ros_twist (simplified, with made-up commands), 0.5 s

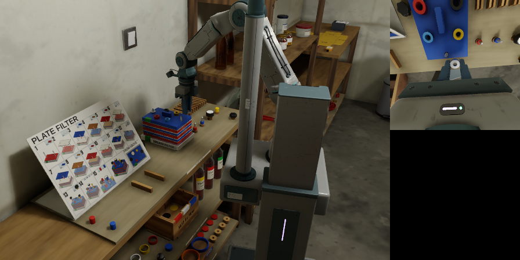R 255 431 172, 0 0 -100, 96 -29 0, 22. Base. Camera -1087 78 833, 85 20 -48, 23 -97 0

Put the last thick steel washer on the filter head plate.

twist: {linear: {x: -0.023, y: 0.028, z: -0.002}, angular: {x: 0.00, y: 0.00, z: 0.00}}
gripper: {position: 0.000}
cmd_vel: {linear: {x: 0.000, y: 0.000}, angular: {z: 0.000}}
